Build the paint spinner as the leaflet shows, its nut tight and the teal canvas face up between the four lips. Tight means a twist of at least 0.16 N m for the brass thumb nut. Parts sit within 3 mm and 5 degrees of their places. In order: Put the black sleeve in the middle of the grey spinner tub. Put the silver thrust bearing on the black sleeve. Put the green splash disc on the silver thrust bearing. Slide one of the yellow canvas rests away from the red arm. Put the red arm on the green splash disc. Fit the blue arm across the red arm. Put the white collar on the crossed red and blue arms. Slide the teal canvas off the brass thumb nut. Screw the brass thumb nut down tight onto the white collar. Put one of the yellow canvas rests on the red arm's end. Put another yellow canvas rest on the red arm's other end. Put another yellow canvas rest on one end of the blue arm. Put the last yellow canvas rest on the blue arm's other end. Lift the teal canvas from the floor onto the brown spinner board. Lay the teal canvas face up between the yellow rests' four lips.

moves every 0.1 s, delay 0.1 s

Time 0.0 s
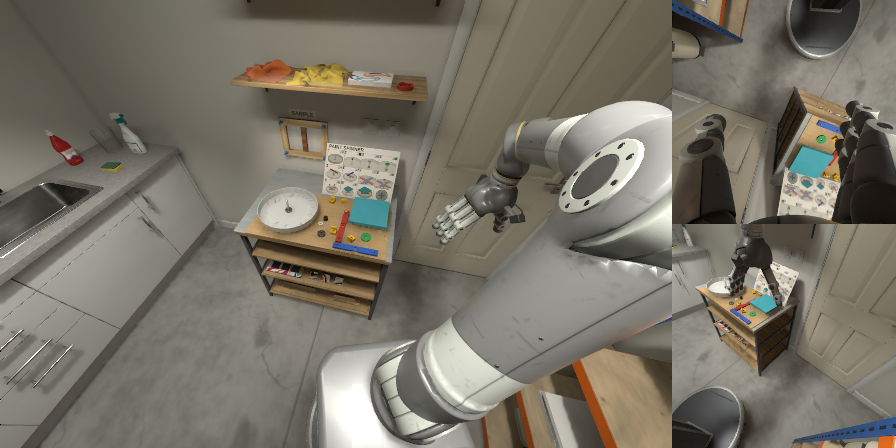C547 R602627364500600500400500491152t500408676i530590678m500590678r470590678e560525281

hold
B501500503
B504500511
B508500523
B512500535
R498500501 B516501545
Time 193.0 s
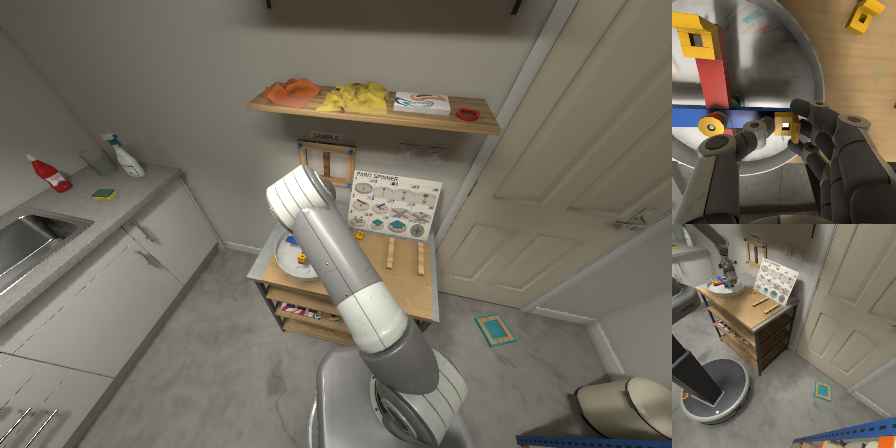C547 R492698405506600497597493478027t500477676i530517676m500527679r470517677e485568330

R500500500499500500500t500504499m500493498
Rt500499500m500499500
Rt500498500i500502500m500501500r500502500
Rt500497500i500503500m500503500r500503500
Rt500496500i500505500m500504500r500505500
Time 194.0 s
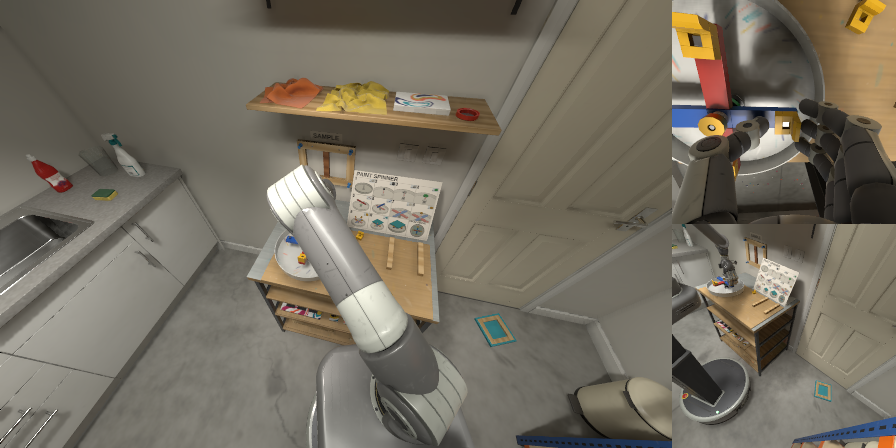C547 R492698405506600496597493478043t500466676i530528677m500533679r470529678e485568330

Ri500502501
hold
Rt500499500
Rt500500501
Rt500501500
R500496500i500499499m500498499
R501489500t500505499i500496499m500496499r500498500
R504483503500501500500t500509498i500495499m500494499r500496500
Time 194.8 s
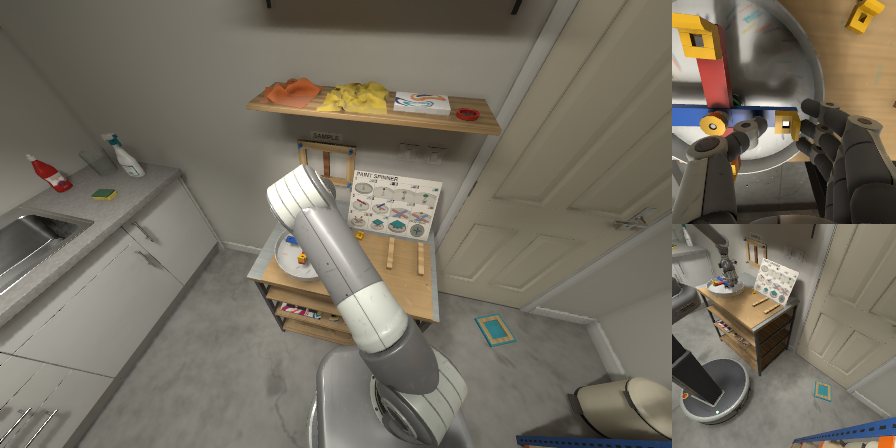C547 R492697405506600496597493478042t500465676i530530678m500530678r470530678e485568330

R510479507501502500500t500511497i500494499m500494499r500494499
R519485514501504501500t500500501i500502501m500501501r500501501
R528501521500506502500m500503501
R535515526500507502500t500495502i500504501r500504501
R537521529501508502500m500502500
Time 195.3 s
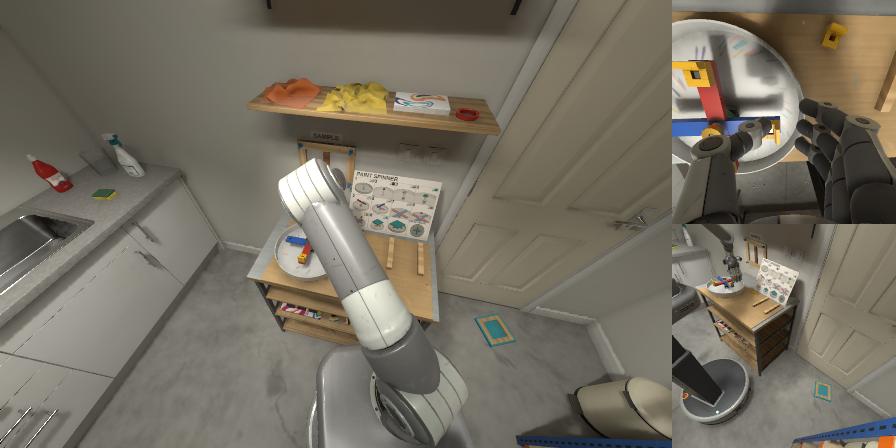C547 R502692413504600496595495471034t500470676i530529678m500528678r470528678e490566333

R538522529502508501500
R539523528502508501500
R538523528502508502500
R537522528503508502500
R531518523503507501500
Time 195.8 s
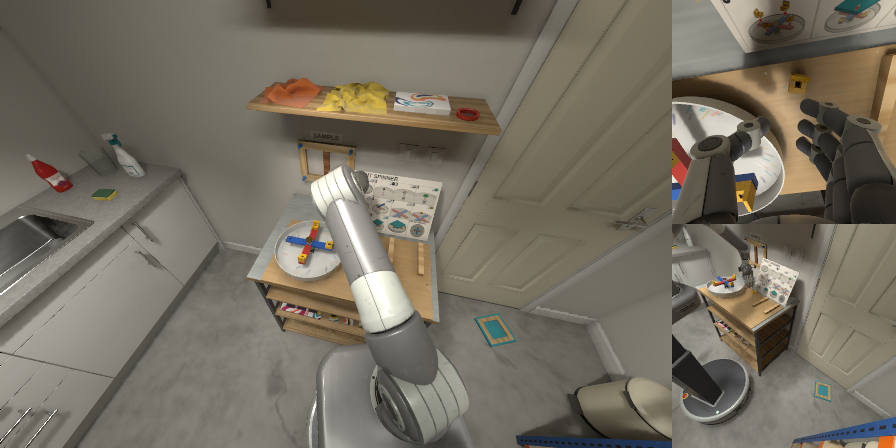C547 R523704429501600498590498456037t500469676i530529678m500529678r470530679e502580348

R522513516502505501500
R512507510501503500500
R505503504
R501500501501500500500
hold
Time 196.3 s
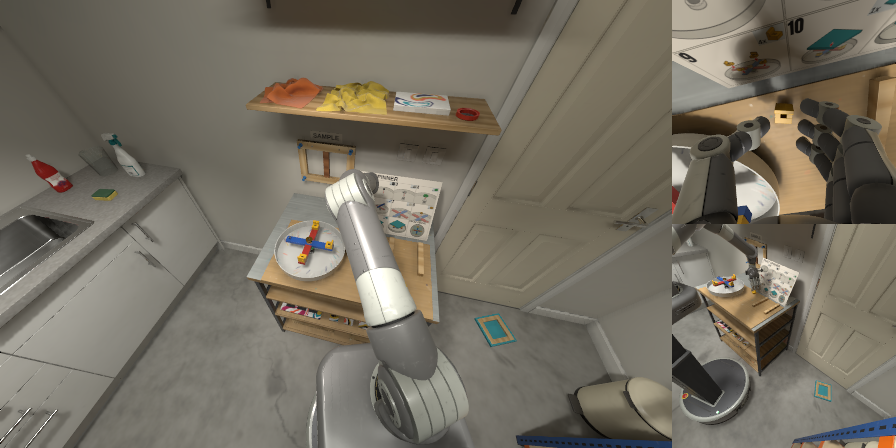C547 R531709435500600500587500450037t500469676i530529678m500529678r470530679e509589354

hold
hold
hold
R499505499
R500511499
R500519500
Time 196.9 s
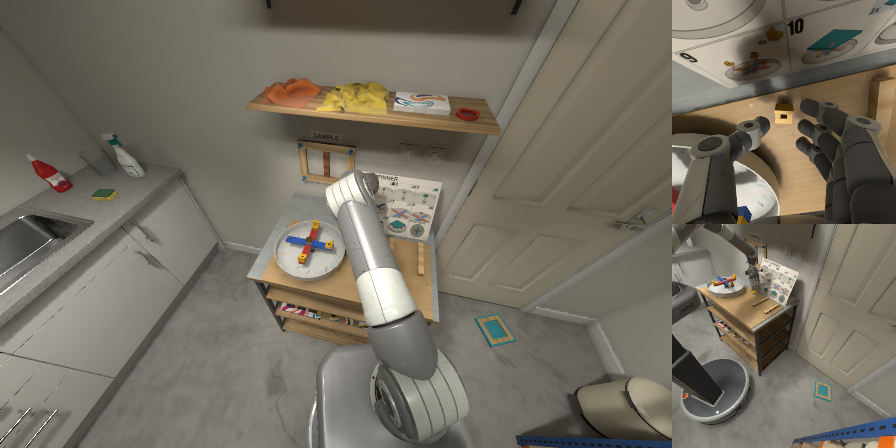C547 R531710435500600500587500450037t500469676i530529678m500529678r470530679e509589354

R500522500500501500500
R500518500
R500511500
R500505500
hold
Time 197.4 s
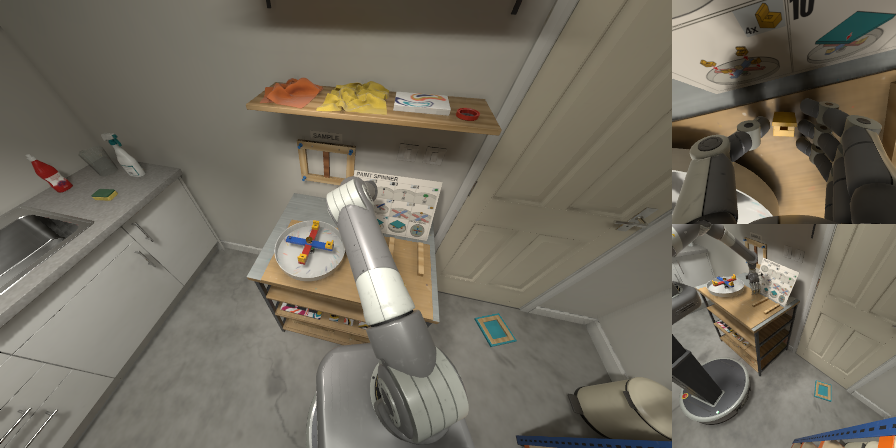C547 R531719435500600500586500450037t500469676i530529678m500529678r470530679e510595356

hold
Rt500504500i500495500m500495500r500495500
Rt500508500i500493500m500493500r500493500
Rt500504499i500498499m500498499r500497499
Rt500508498i500496499m500496499r500495499
Rt500511496i500494498m500494498r500494498
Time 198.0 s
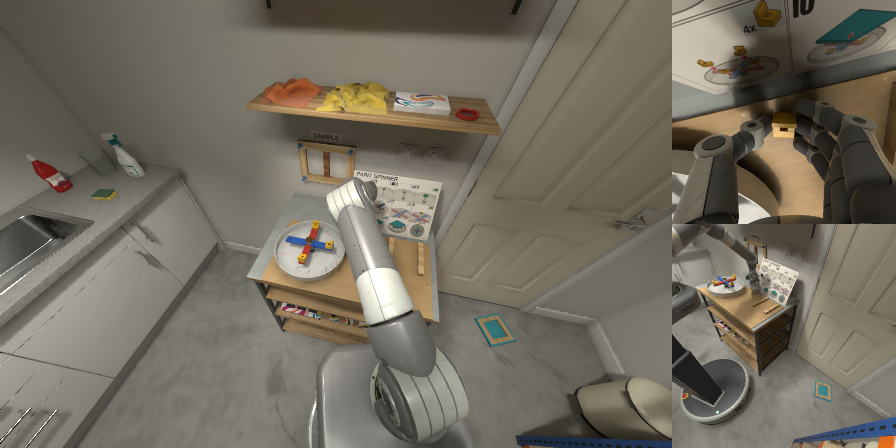C547 R531720435500600500586500450028t500473676i530525678m500525678r470525678e510595356

hold
Rm500492498r500496499
Rt500507498i500498500m500490498r500497500
Rr500498500
Ri500499500
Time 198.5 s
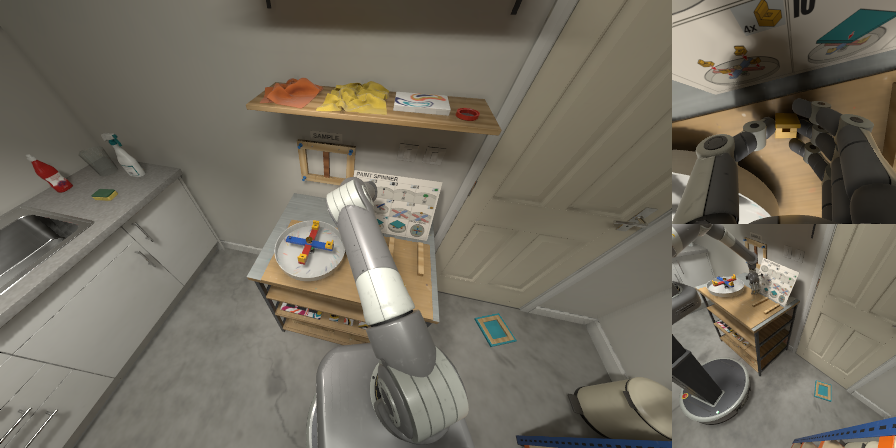C547 R531720435500600500586500450025t500478674i530519676m500526678r470519677e510595356

Rt500507498i500499500m500489497r500499500
R501499500
R501494500
R500486500
R499472500
R499460500500499500500
R495456498499496500500e493475489
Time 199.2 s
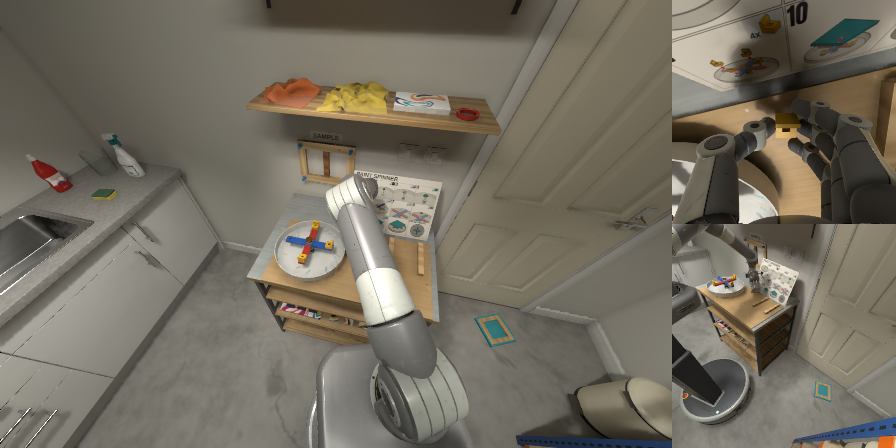C547 R531713435500600500586500450025t500478674i530518676m500526678r470517677e509591355

R488459496499492499500
R475469495499485499500
R464479492499478499500
R456488490499473499500
R452492489499471499500
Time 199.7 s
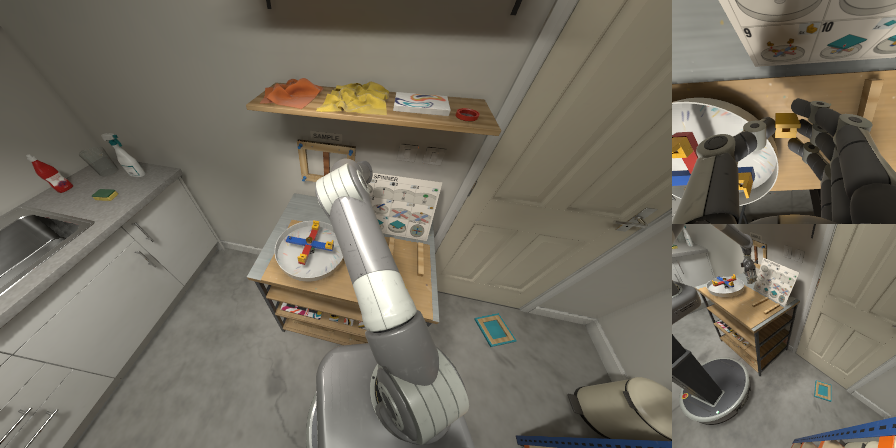C547 R521694433501600500596499471025t500478674i530518676m500526678r470517677e504578348

R451494489500470499500i500499500m500488497r500499500
R451494489500469499500
R451494488500469499500
R451494488500470499500
R451494489500470499500
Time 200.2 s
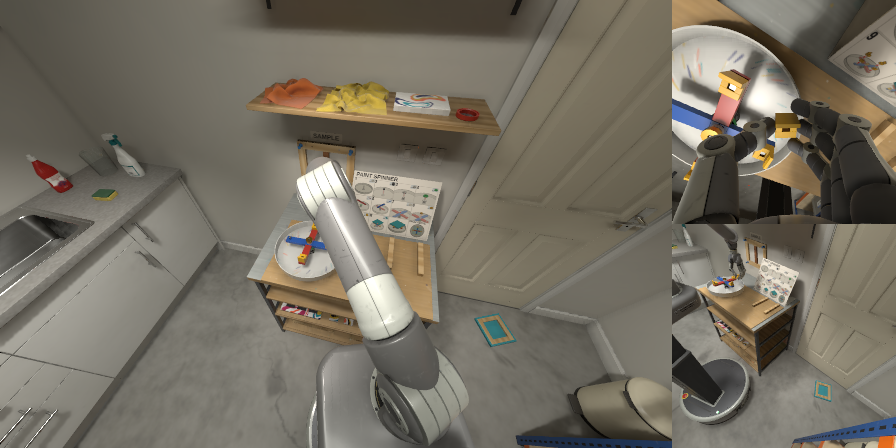C547 R494690426503600501596497529025t500478674i530517676m500526679r470517677e495572340

R451494489500470499500
R451494489500470499500
R451494488501470499500
R452495488501469500500t500507499m500487496
R453496489501470500500
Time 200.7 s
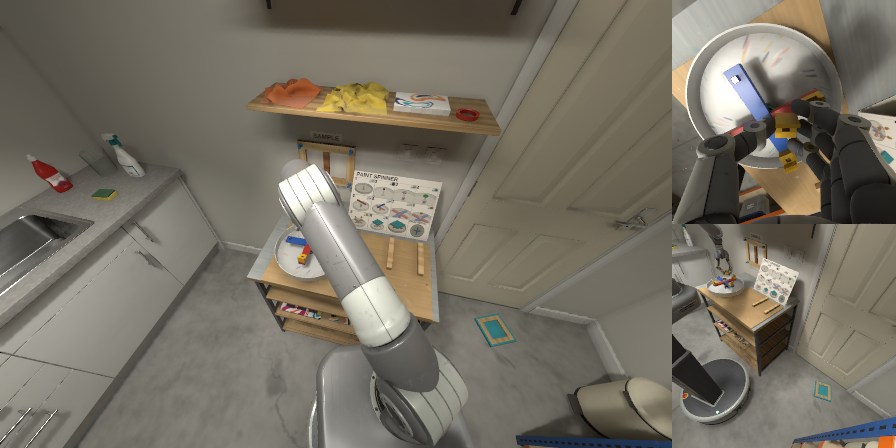C547 R467687420504600504564494577025t500478674i530517676m500526679r470517677e488570334

R459504491501475500500
R468513492501480500500t500508498i500499500m500487496r500499500
R481517495500488500500
R493516498500495501500
R499510500
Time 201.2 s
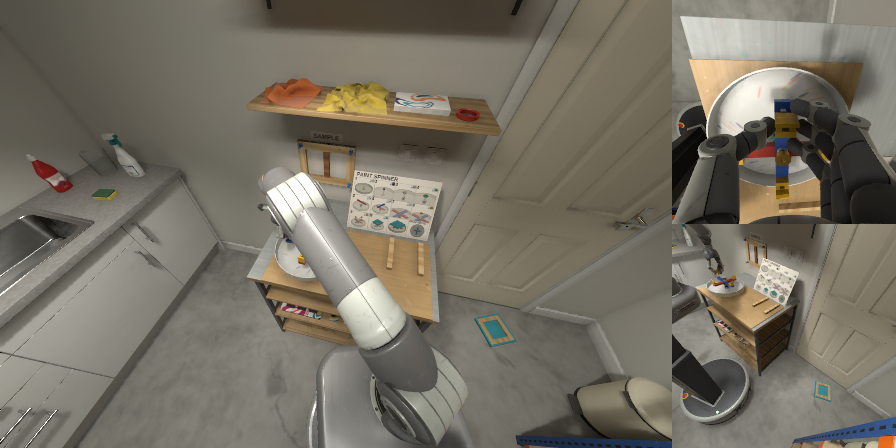C547 R447691415503600507525493596025t500478676i530516676m500526679r470516677e483574333

hold
R500499500t500509497i500499500m500486496r500499500
hold
hold
hold
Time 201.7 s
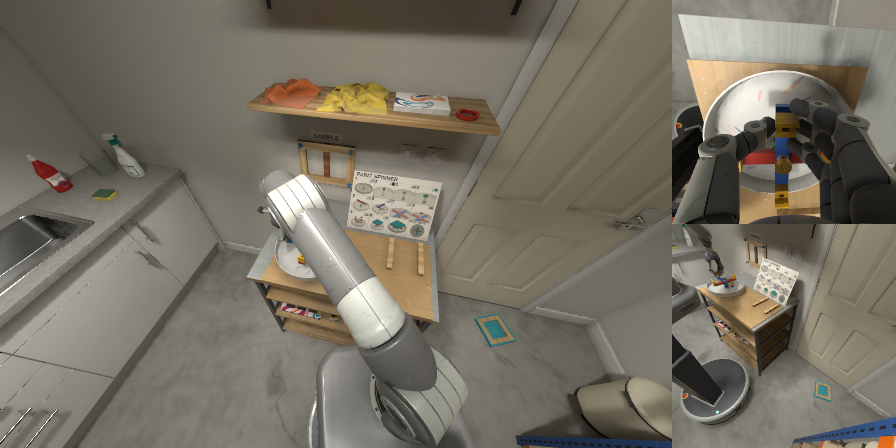C547 R446694415502600507524493597025t500478676i530515676m500526679r470515676e482575333

R501503501497501499500
R501507501495502500500
R501510501496502500500
R501510500
R500507499
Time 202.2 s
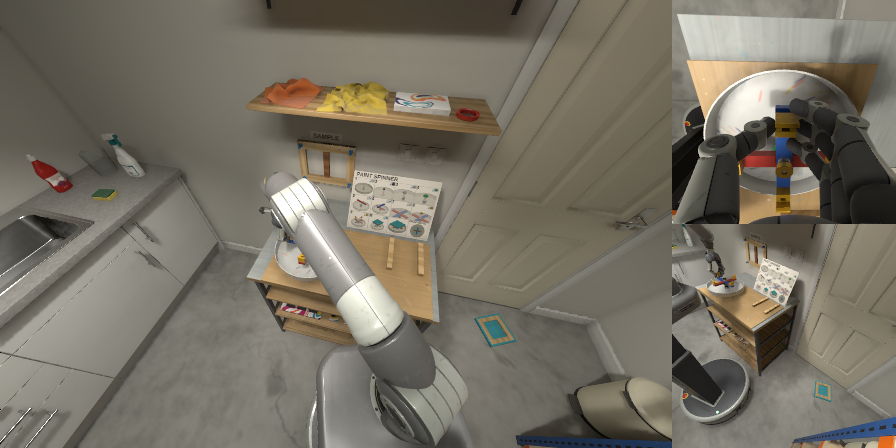C547 R447697415502600502526498596025t500478676i530515676m500526679r470515676e482579336

R500505500
R501503500
hold
hold
R500500500
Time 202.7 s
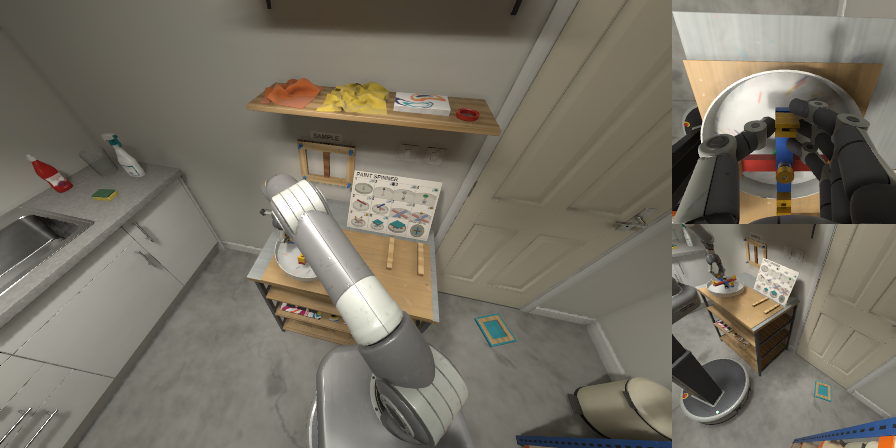C547 R447699415502600502527498596025t500478676i530515676m500526679r470515676e482581337

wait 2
Rt500507498m500489497
Rt500502499m500496499
Rt500499500i500501500m500501500r500501500
Rt500498500i500502500m500502500r500503500
Rt500497500i500504500m500503500r500504500
Rt500496500i500505500m500504500r500505500
Rt500493500i500510501m500506499r500510501
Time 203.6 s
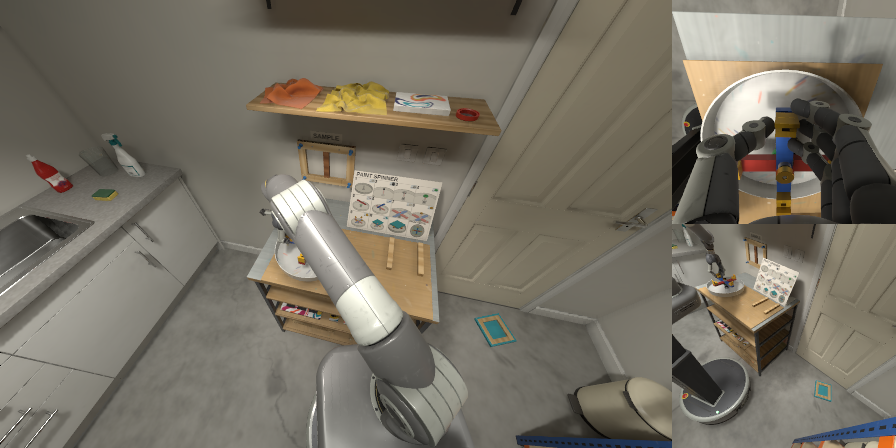C547 R447699415502600502527498596030t500475676i530518676m500529679r470518676e482581337

Ri500510501m500502499r500510501
Ri500508501m500499499r500508501
Rm500497500
Ri500502501r500502501
hold
hold
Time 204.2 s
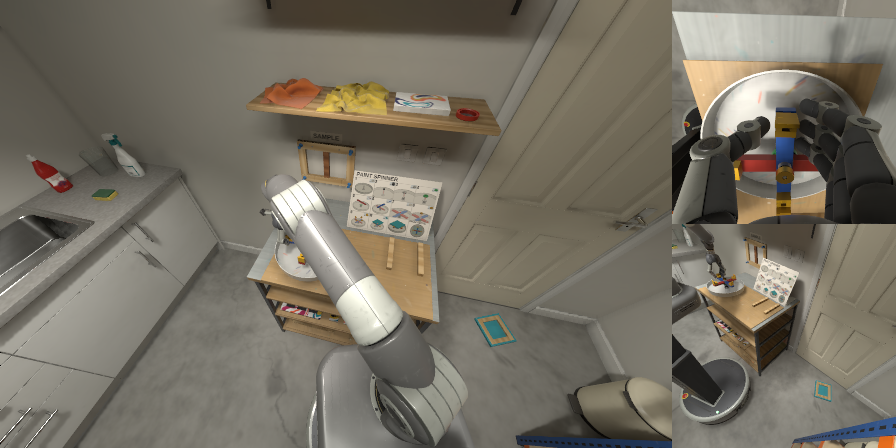C547 R447699415502600502527498596038t500469676i530529678m500530678r470529678e482581337

R500492500
R500482499
R501468497
R504459493
R509458484500499500500
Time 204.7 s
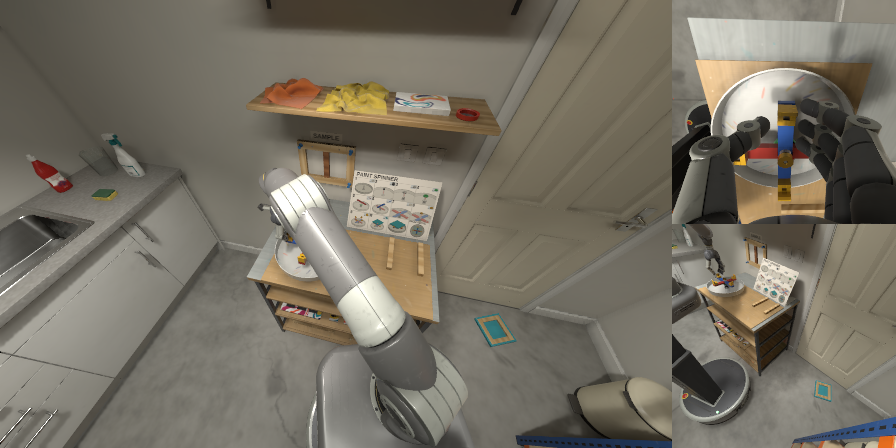C547 R447689415502600502526497596037t500469676i530529678m500529678r470529678e483576335

R516464472
R521471462499499500500
R523478457
R524481455498499500500
R524481455
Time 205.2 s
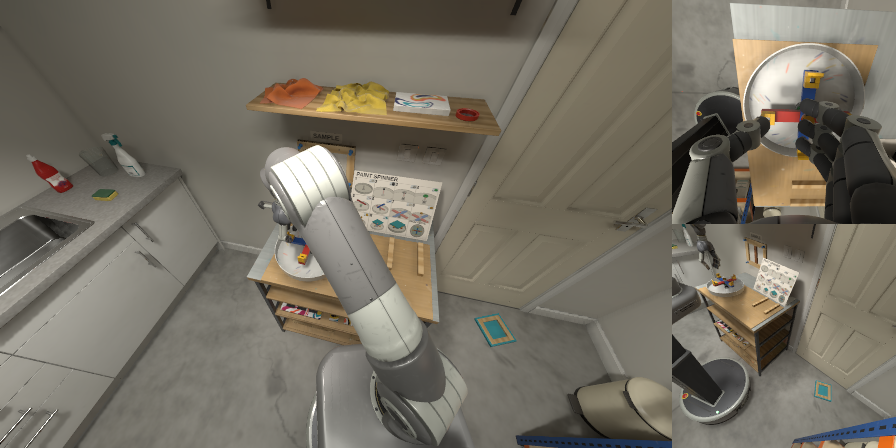C547 R457672396501600502525498597037t500469676i530529678m500529678r470529678e491553321

R524482455499499500500
R523483458499499500500
R517487467
R511492479
R506497490
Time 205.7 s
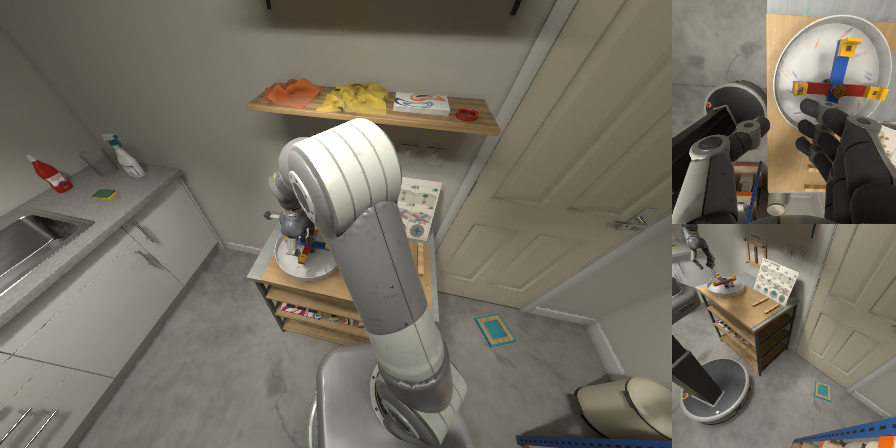C547 R468663375500600502523499597037t500469676i530529678m500529678r470529678e502536304

R502499497
hold
hold
hold
B500500499
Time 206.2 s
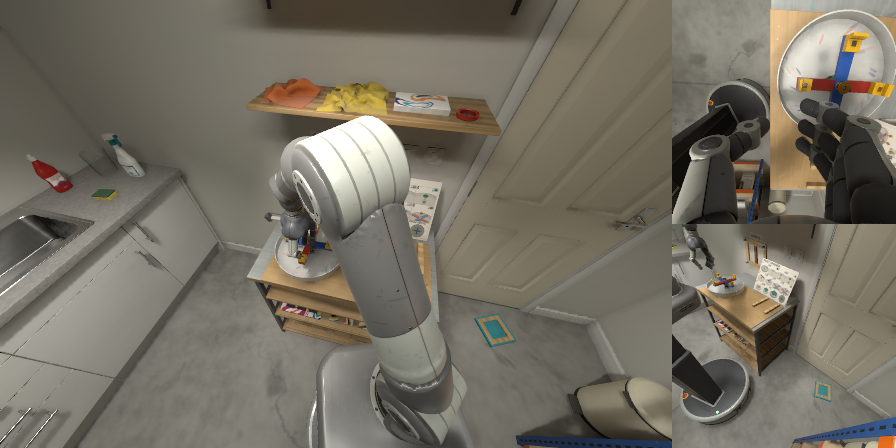C547 R469662374501600501523499597037t500469676i530529678m500529678r470529678e504535302

B499500495
B499500489
B498500482
B498500476
B497500470
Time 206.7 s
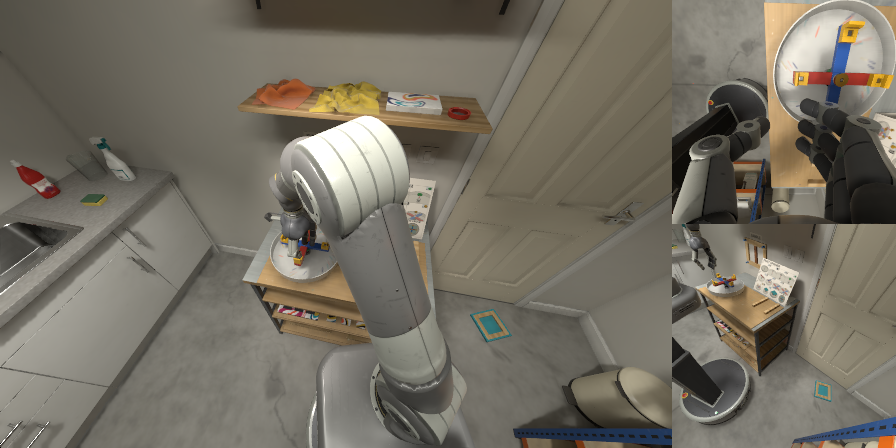C547 R469663374501600501523499597037t500469676i530529678m500529678r470529678e504535302

B496500465
R501500501 B495500460
B495500455
B495500450
R501500500 B495500446
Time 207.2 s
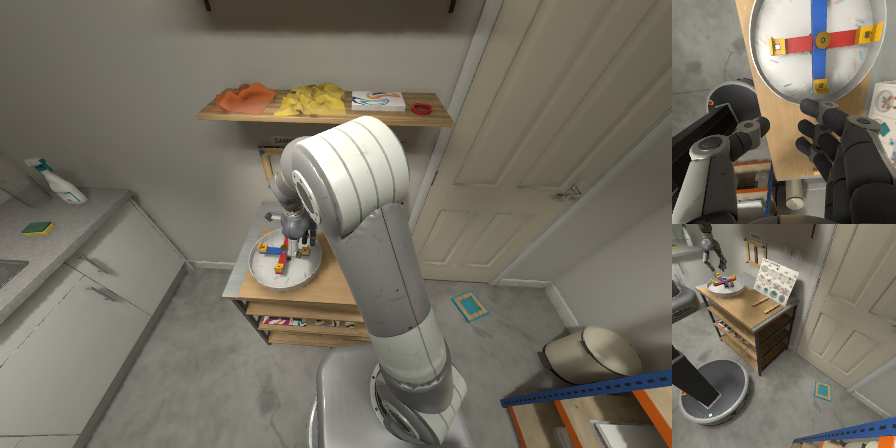C547 R469663374501600501523499597037t500469676i530529678m500529678r470529678e503535302

B494500441
B493500437
B493500433
B493501430
B492501426
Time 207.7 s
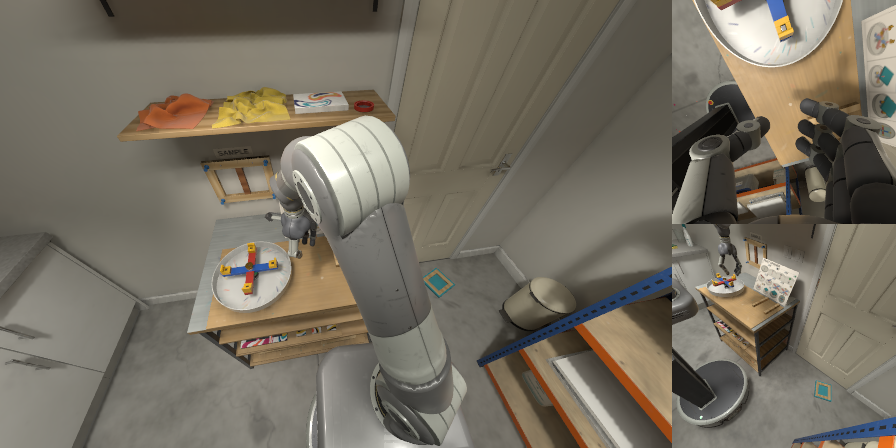C547 R470662374501600501523499597037t500469676i530529678m500529678r470529678e503535301

R501499500 B492501424
B492501422
B491501420
B491501419
B491501417
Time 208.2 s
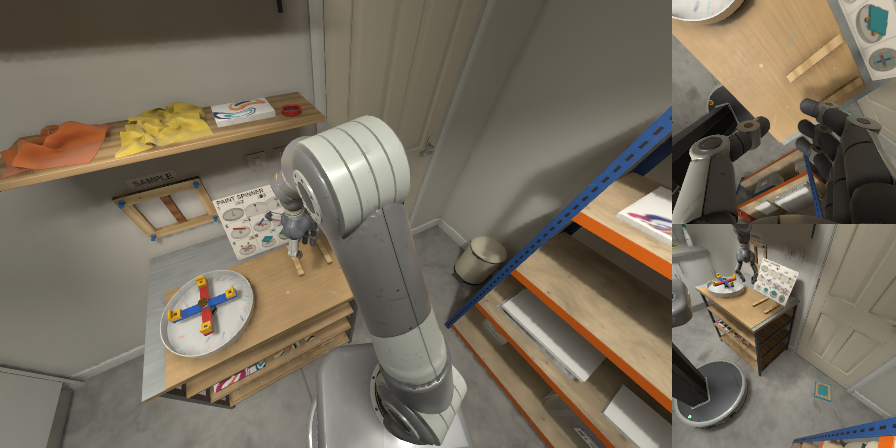C547 R470662374501600500523499597037t500469676i530529678m500529678r470529678e503535301

B491501417
B491501417
R500500500 B492501417
B492501417
B491501419
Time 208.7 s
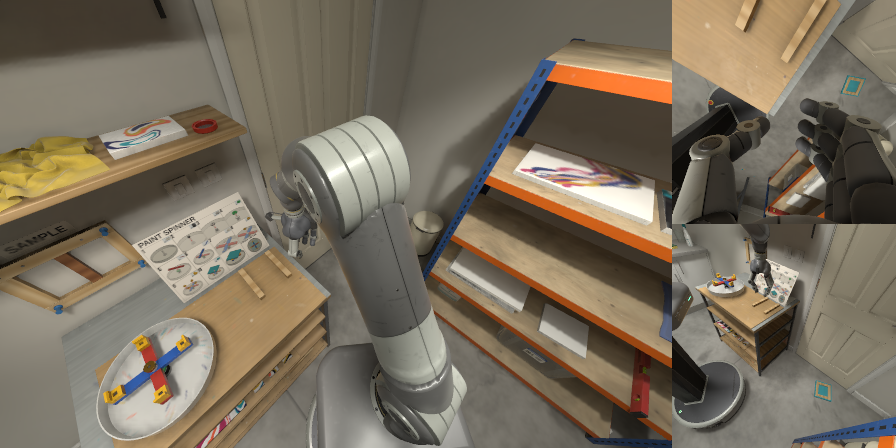C547 R470662374501600501523499597037t500469676i530529678m500529678r470529678e503535301

B491501420
R500500499500500500500 B492501422
R500500500 B492501424
B492501426
B493501429
